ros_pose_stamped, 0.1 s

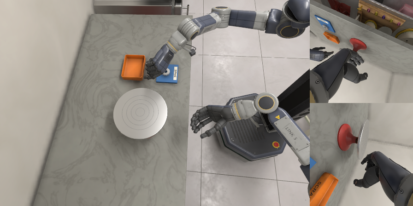R 717 -170 1012, 77 -27 -57, 33 95 0, 39, tips 15 10 125, 15 84 125, 6 44 74, -10 40 66, -21 39 60. L 580 156 1040, 90 43 -10, -25 67 70, 36, tips 15 -21 124, 21 -72 126, 4 -72 125, -12 -73 122, -28 -75 110. Base. Camera 721 321 1757, 0 -40 -92, -98 19 -8
right_pose: {position: {x: 0.7171, y: -0.1704, z: 1.0123}, orientation: {x: 0.147, y: 0.875, z: -0.076, w: 0.455}}
right_gripper: {position: 0.0392}
right_thumb: {thumb_x: 0.0152, thumb_y: 0.0096, thumb_z: 0.1248}
right_index: {index_x: 0.0148, index_y: 0.0839, index_z: 0.1252}
right_middle: {middle_x: 0.0061, middle_y: 0.0437, middle_z: 0.0742}
right_ring: {ring_x: -0.0100, ring_y: 0.0405, ring_z: 0.0662}
right_little: {little_x: -0.0214, little_y: 0.0393, little_z: 0.0596}
left_pose: {position: {x: 0.5803, y: 0.1564, z: 1.0399}, orientation: {x: 0.122, y: 0.731, z: 0.387, w: 0.548}}
left_gripper: {position: 0.0357}
left_thumb: {thumb_x: 0.0151, thumb_y: -0.0214, thumb_z: 0.1245}
left_index: {index_x: 0.0209, index_y: -0.0720, index_z: 0.1257}
left_middle: {middle_x: 0.0041, middle_y: -0.0723, middle_z: 0.1253}
left_ring: {ring_x: -0.0124, ring_y: -0.0731, ring_z: 0.1217}
left_little: {little_x: -0.0275, little_y: -0.0749, little_z: 0.1095}
base: {forward: 0.0000, left: 0.0000, turn_left: 0.000}

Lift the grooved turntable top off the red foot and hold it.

right_pose: {position: {x: 0.7174, y: -0.1699, z: 1.0120}, orientation: {x: 0.147, y: 0.875, z: -0.075, w: 0.455}}
right_gripper: {position: 0.0390}
right_thumb: {thumb_x: 0.0153, thumb_y: 0.0095, thumb_z: 0.1248}
right_index: {index_x: 0.0155, index_y: 0.0838, index_z: 0.1253}
right_middle: {middle_x: 0.0061, middle_y: 0.0437, middle_z: 0.0743}
right_little: {little_x: -0.0211, little_y: 0.0393, little_z: 0.0597}
left_pose: {position: {x: 0.5937, y: 0.1389, z: 1.0253}, orientation: {x: 0.226, y: 0.660, z: 0.411, w: 0.587}}
left_thumb: {thumb_x: 0.0152, thumb_y: -0.0214, thumb_z: 0.1245}
left_index: {index_x: 0.0209, index_y: -0.0721, index_z: 0.1257}
left_middle: {middle_x: 0.0041, middle_y: -0.0723, middle_z: 0.1254}
left_ring: {ring_x: -0.0125, ring_y: -0.0730, ring_z: 0.1217}
left_little: {little_x: -0.0275, little_y: -0.0748, little_z: 0.1095}
